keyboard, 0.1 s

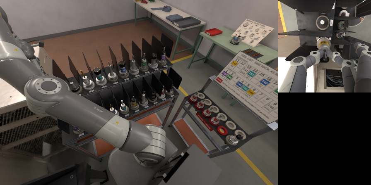R -541 417 468, 2 100 0, 44 0 -90, 3, tips 0 -14 175, 30 95 176, 0 12 178, -30 94 177. Base. Head -40 52. Camera 1846, 0 79 61, 100 0 0

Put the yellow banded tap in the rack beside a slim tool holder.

> a1 f11 w4 x3
